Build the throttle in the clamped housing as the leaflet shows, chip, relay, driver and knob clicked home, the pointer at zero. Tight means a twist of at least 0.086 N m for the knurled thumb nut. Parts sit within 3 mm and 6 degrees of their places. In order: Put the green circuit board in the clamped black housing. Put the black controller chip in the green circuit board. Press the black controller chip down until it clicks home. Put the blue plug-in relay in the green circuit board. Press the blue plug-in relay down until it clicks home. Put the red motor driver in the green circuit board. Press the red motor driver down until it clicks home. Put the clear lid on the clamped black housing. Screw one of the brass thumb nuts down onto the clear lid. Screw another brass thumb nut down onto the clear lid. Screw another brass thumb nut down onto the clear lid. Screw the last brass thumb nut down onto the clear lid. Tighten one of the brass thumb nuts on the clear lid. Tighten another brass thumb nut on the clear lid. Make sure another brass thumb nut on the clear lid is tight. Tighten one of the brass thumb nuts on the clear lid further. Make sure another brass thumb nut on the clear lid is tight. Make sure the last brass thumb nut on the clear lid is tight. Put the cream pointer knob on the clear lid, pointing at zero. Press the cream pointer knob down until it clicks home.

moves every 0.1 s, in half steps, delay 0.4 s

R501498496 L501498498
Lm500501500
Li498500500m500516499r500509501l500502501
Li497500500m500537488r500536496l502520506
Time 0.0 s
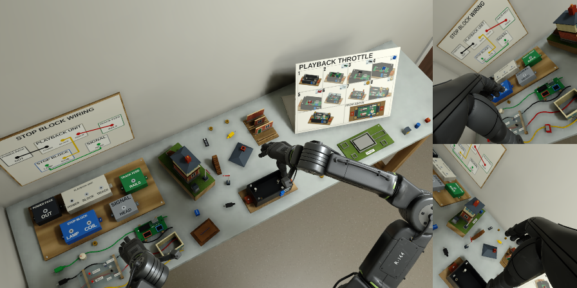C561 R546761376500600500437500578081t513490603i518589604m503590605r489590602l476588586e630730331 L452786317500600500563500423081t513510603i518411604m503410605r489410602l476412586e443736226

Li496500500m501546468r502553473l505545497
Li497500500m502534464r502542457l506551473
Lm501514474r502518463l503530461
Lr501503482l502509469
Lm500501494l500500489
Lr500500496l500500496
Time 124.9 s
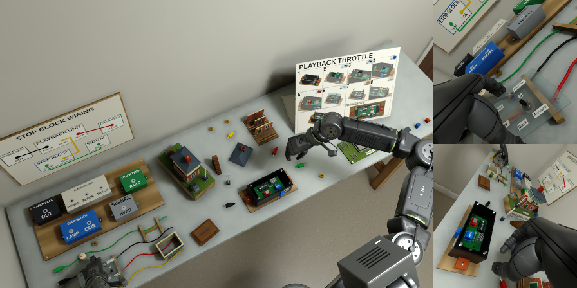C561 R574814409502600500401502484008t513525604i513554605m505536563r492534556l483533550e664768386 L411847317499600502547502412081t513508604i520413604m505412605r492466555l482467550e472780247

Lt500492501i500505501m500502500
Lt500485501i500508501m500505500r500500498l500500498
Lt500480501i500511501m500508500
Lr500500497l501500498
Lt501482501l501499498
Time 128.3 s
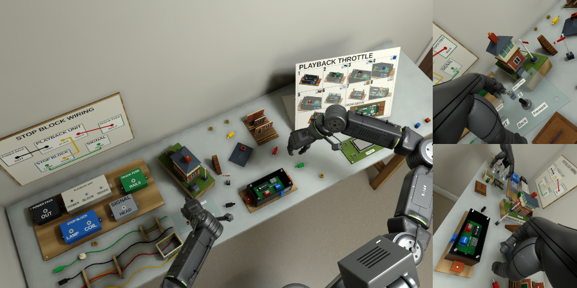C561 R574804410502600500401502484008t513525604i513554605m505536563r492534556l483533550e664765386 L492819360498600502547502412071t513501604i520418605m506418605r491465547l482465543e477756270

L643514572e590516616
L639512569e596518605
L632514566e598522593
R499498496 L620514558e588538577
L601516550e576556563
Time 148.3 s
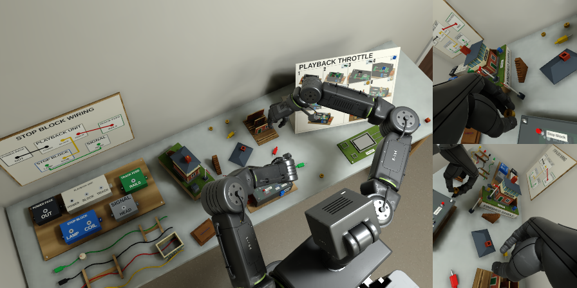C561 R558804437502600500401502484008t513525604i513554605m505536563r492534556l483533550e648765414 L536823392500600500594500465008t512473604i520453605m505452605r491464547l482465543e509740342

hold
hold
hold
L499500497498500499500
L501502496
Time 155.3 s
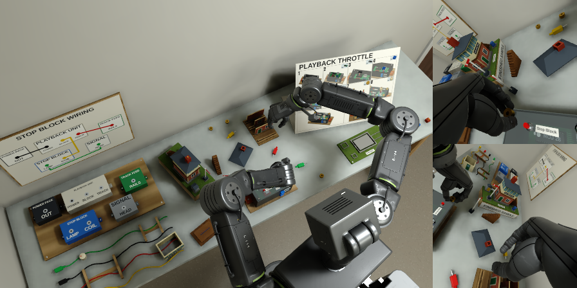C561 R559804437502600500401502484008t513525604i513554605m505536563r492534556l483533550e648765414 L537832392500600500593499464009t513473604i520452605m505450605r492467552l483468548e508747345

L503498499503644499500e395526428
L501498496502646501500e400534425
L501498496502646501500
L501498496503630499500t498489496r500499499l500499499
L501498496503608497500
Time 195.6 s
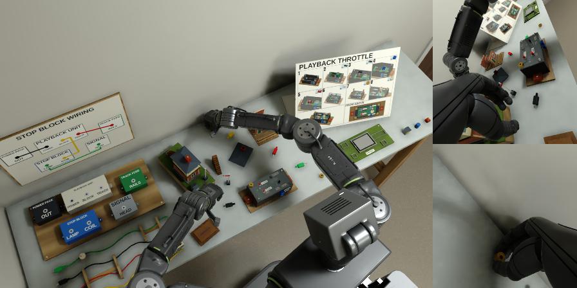C561 R500849461500600500437500577011t512526604i520550605m505550605r492534556l482533550e581782413 L503814368500600500448500414023t513479604i520443605m506443605r492467556l482467550e462747283

Rr500500497l501500498
Ri499493498m500494498l501500498
Ri499494498r500500498l500500498
Rr500500498l500500498
hold
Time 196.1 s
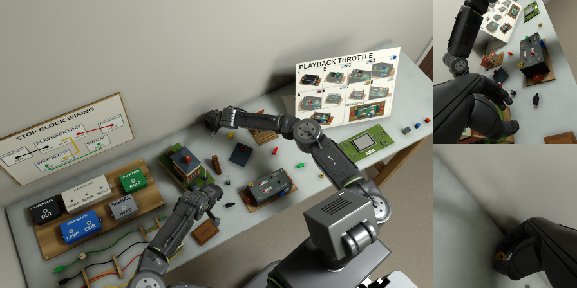C561 R500849461500600500437500578008t513528604i520549605m505549605r492534554l483533549e581782413 L503814368500600500448500414023t513479604i520443605m506443605r492467556l482467550e462748283

Rr500500498l500500498
R503494497 L501498498
R504478495 L488490498
R506458489500498500500t500510497r500501498l500501499e510468508 L472478497
R510440470500484500500 L453464497
R518434445500466500500 L437454498499500502500
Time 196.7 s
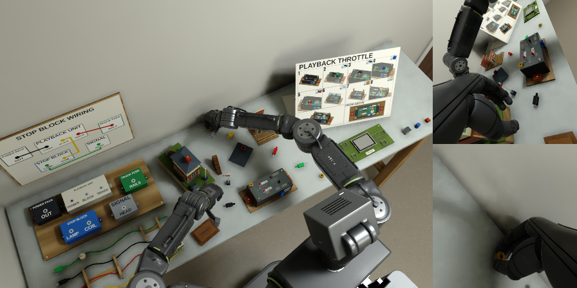C561 R500849461500600500437500577008t513528604i520549605m505549605r492533550l482533545e581782413 L503814368500600500448500414023t513479604i520443605m506443605r492467556l482467550e462747283

R526436422500448500500 L423444498e497506476
R530444409500434500500r499501499l500501499 L414438499e499502479
R531452407498428499500 L414436499
R531460407498424499500 L418442500
R527462410498424499500 L430450500
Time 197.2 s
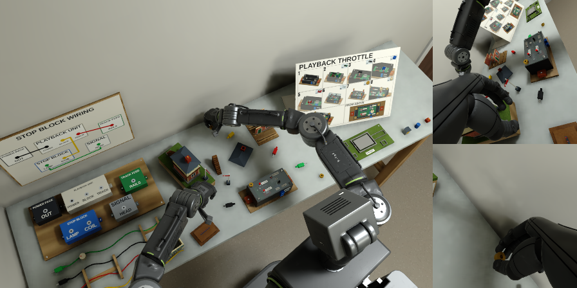C561 R501841457500600500431500572008t512528604i520549605m505549605r492534548l482534544e586775416 L496809368500600500448500414023t513479604i520443605m506443605r492467556l482467550e462749279

R526466414498424499500 L444460498
R526466416498424499500 L466474500
R527466416497422501500 L484486499
R526466416497422501500e516510503 Le501498504
R526466416497422501500
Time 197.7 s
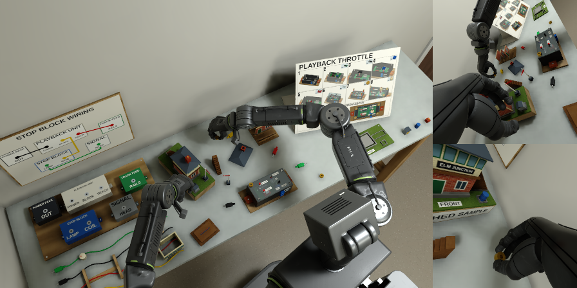C561 R506831440500600501407500536008t512528604i520549605m505549605r491535547l482535543e601769420 L480798368500600500448500414023t513479604i520443605m506443605r492467556l482467550e461750275

R526464414498422499500
R527464410498424499500
R528462408500426500500
R529462406497430501500e488498498
R526464414498440499500
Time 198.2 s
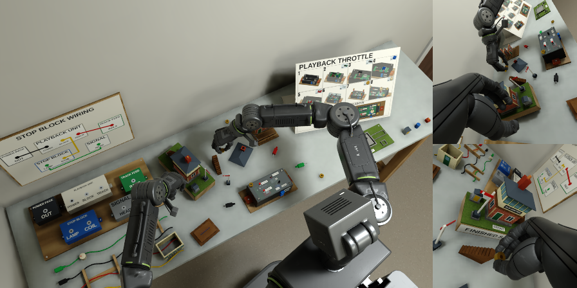C561 R512824421500600501403500476008t512528604i520549605m505549605r491535547l482535543e607771421 L473794368500600500448500414023t513479604i520443605m506443605r492467556l482467550e461750275

R522470427498454499500
R516480451500472500500
hold
hold
R503498497498498499500
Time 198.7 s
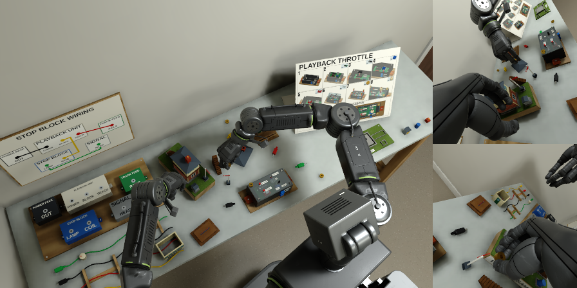C561 R516817404500600501425500434008t512528604i520549605m505549605r491535547l482535543e606771421 L473794368500600500448500414023t513479604i520443605m506443605r492467556l482467550e461750275

hold
hold
hold
B500500497
B500500487
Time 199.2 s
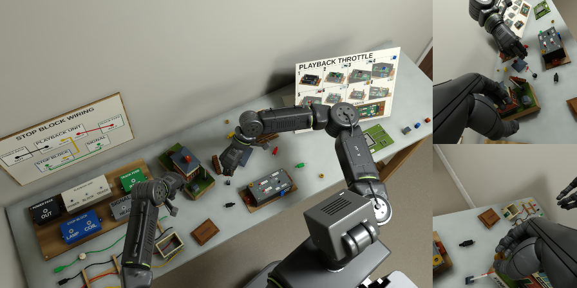C561 R519814397500600500436500423008t512528604i520549605m505549605r491535547l482535543e605770421 L473794368500600500448500414023t513479604i520443605m506443605r492467556l482467550e461750275

R502498501 B500500472
B499499458
B499499446
B499499438
B499499432
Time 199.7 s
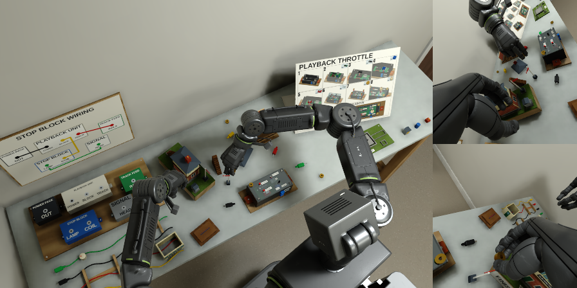C561 R521814398500600500434500424008t512528604i520549605m505549605r491535547l482535543e607770421 L475794371500600500446500416023t513479604i520443605m506443605r492467556l482467550e461750277

B499499429
B499500429
B499500432
B500499438
B500499448
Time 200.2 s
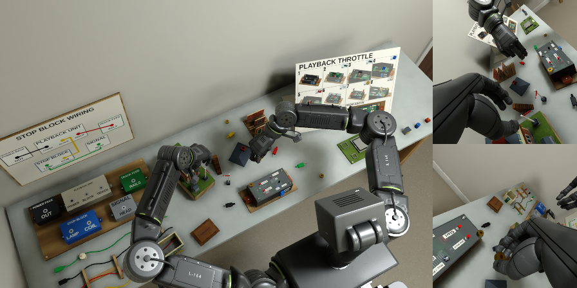C561 R546814410500600500419500441008t512528604i520549605m505549605r491535547l482535543e633770413 L495794394500600500428500430023t513479604i520443605m506443605r492467556l482467550e460750303

Rt502510497m499494497r500501500 B500499460
B499500474
B500500488
hold
hold
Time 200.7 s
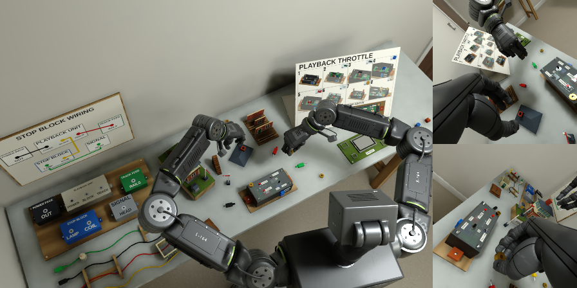C561 R574814417500600500408500462008t512528604i520549605m505549605r491535547l482535543e660770398 L521794413499600500414500449023t513479604i520443605m506443605r492467556l482467550e466750334

hold
hold
hold
R496506480500488500500t500510497
R490514461500474500500
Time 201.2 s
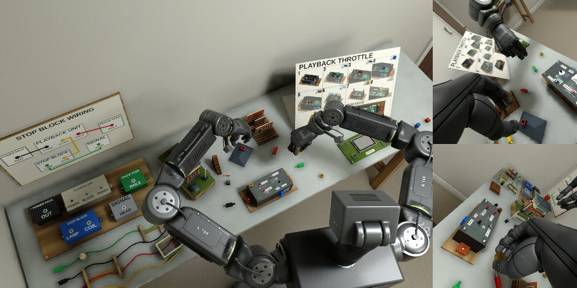C561 R578814417500600500406500465008t513528604i520549605m504548605r491536547l482535543e665770395 L525794415500600500413500452023t513479604i520443605m506443605r492467556l482467550e468750340

R482524439500456500500
R480528426500442500500
R478532419500434500500e455524515
R478530419500434500500e451508515
R481526429499444502500e455496515
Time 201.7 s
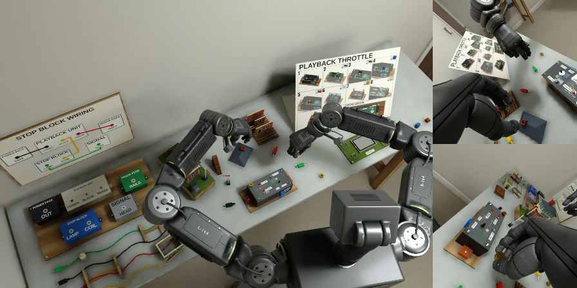C561 R577815413500600500410500457007t513528604i520549605m504548605r491536547l482535543e664771395 L525794415500600500413500452023t513479604i520443605m506443605r492467556l482467550e468750340

R485522443499458502500e465494510
R491512463500476500500e479496506
Rt499510497
hold
hold
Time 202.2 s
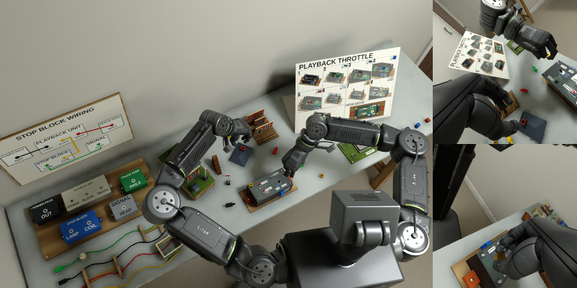C561 R572822398500600500437500422007t513528604i520549605m504548605r491536547l482535543e657774398 L525794415500600500413500452023t513479604i520443605m506443605r492467556l482467550e468750340

hold
R504512499
R507524498
R509534499499500502500
R511534499
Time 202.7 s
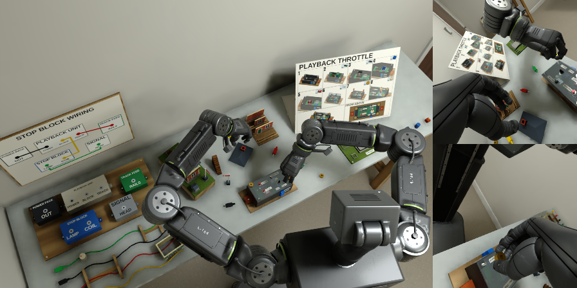C561 R571823395500600500443500418008t512528604i520548605m504548605r491536547l482535543e654773399 L525794415500600500413500452023t513479604i520443605m506443605r492467556l482467550e468750340

R509524499
hold
R503504499
hold
hold
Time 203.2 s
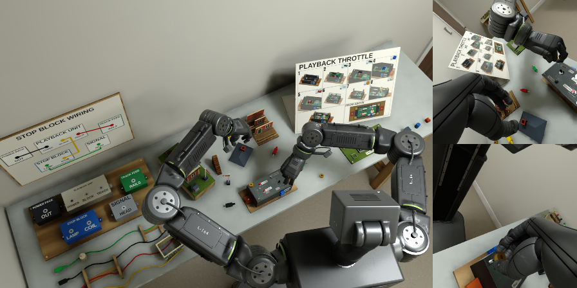C561 R572828395499600500443499418008t512528604i520548605m504548605r491536547l482535543e655776398 L525794415500600500413500452023t513479604i520443605m506443605r492467556l482467550e468750340

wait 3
R501500498501500498500
R499502497
R501506498
R501510498
R501510496
R501510496
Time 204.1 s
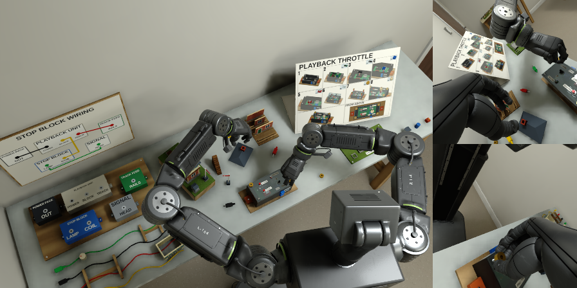C561 R573830395500600500443500418008t512528604i520548605m504548605r491536547l482535543e655777398 L525794415500600500413500452023t513479604i520443605m506443605r492467556l482467550e468750340

hold
hold
Rm501496498
hold
hold
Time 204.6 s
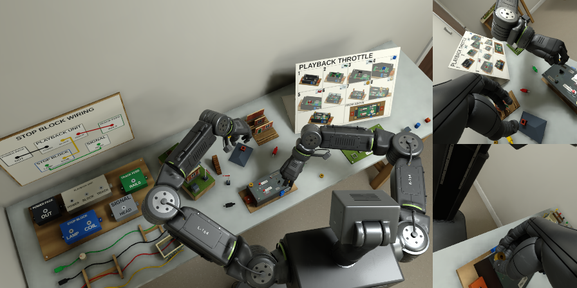C561 R573831395500600500443500418007t512528604i520548605m504548605r491536547l482535543e654778398 L525794415500600500413500452023t513479604i520443605m506443605r492467556l482467550e468750340

R503502499500532500500
R502502501502568501500e546486488
R504502501502604501500
R504502501502624501500t502511496e564450479
R504500501499630502500
R503500499499628504500t502509497i498493498m499494498e537458485
R503502497499626504500
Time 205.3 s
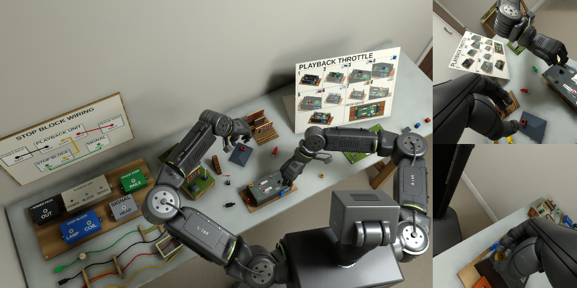C561 R572832395501600501426501433008t511528604i520548605m506548604r491536547l482535543e658778397 L525794414500600500413500452023t513479604i520443605m506443605r492467556l482467550e468750340

R501500498501630504500
R500500500503638505500
R500498500503644505500e437528526
R500498500503646505500e395474531
R499498497503646503500e340388525
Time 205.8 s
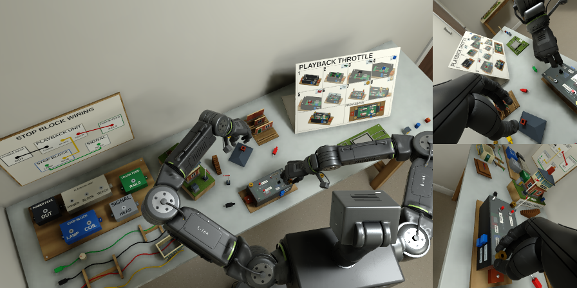C561 R573832395503600500400503509007t513529604i520550605m505549605r491536547l482535543e667769394 L524794414500600500413500452023t513479604i520443605m506443605r492467556l482467550e468749340

R500500500504646499500e299326497
R504498501505648497500e290324467
R506498502508642496500e315366448
R506498502507628498500e356414444
R506498502504596499500t501505499i500497499m500497499e404454458
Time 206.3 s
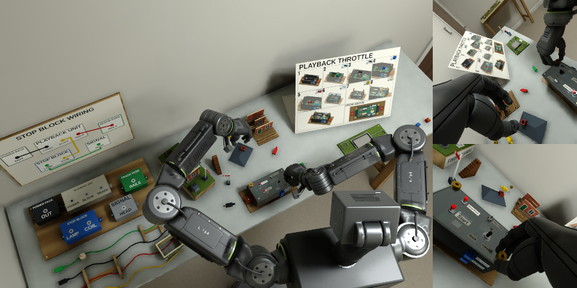C561 R572832395500600497464503593007t512529604i520549605m505549605r491536547l482535543e653767398 L525794415500600500413500452023t513479604i520443605m506443605r492467556l482467550e468750340

R504498499503556499500t499500500i500499500m500501500
R504498499t499500500i500501500
Rt500500499i499502500m500502500
R503498499500502500500t500499499i499503500m500503500
Rt500499500i500503500m500503500
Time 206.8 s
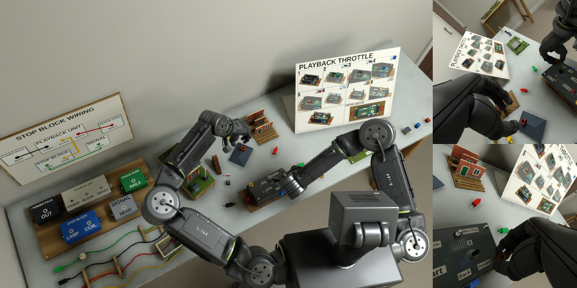C561 R573832395500600500550501587008t512527604i520548605m505548605r491536547l482535543e618741391 L524794414500600500413500452023t513479604i520443605m506443605r492467556l482467550e468750340

hold
hold
R503498499500484500500
R501498496500452500500e518484497
R501498496500416500500e535472495
R503498497500386500500t501500500i500502500m500502500r500500501l500500501
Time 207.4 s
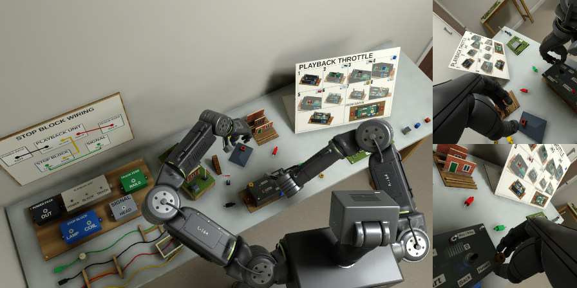C561 R573832395500600500555500583015t511525604i519552605m505552605r491536547l482535543e615740390 L525794414500600500413500452023t513479604i520443605m506443605r492467556l482467550e468750340

R503498497500368500500r500499504l501498502e615514527
R505498497500360500500r500500503l501498502
R505500497499356502500r500500502l501499502
R505500497499356502500t501500500r500500502l500500503e643530507
R506498496499356502500l500500503e635538500
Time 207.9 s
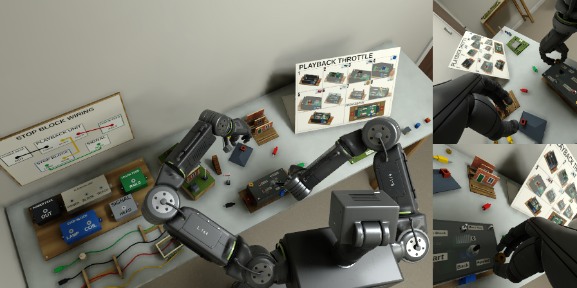C561 R572832395500600500518500598016t511524604i520553605m505553605r491536547l482535543e621737389 L524794414500600500413500452023t513479604i520443605m506443605r492467556l482467550e468750340

R506500496499356502500m501500500l500500503e595522493
R503498499501374504500r500500502l500500502e526476483
R499496502500410506500e473448479
R497496503500444506500l500500501
R487496506504466506500r500499501e487496502
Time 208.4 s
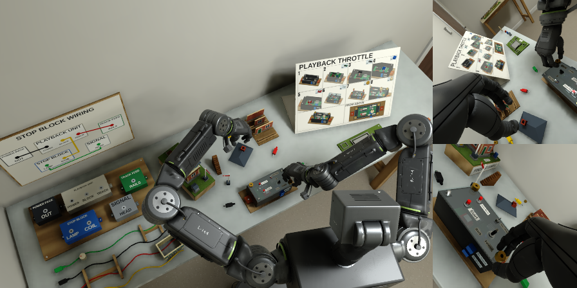C561 R573832395502600499425503566017t512524604i520554605m505554605r492535552l482533547e648742392 L525794415500600500413500452023t513479604i520443605m506443605r492467556l482467550e468750340

R496496505503472503500e565584526
R506498500500470500500e593620532
R513500498498468499500r500499501e579608522
R509500497498468499500e546584513
R502500494500470500500e530572510
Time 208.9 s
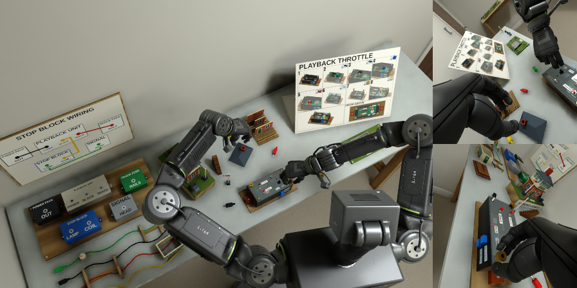C561 R572832395500600500400500507018t513524604i520555605m506555605r492535554l482533549e648735389 L524794414500600500413500452023t513479604i520443605m506443605r492467556l482467550e468750340

R499498496500470500500i500499500
R501500498500446500500t500504500i500495500m500496500
R502500501500410500500i500495500
R501500498499388502500t500504500i500494500m500496500
R499500496499386502500t500504500i500499499m500495500
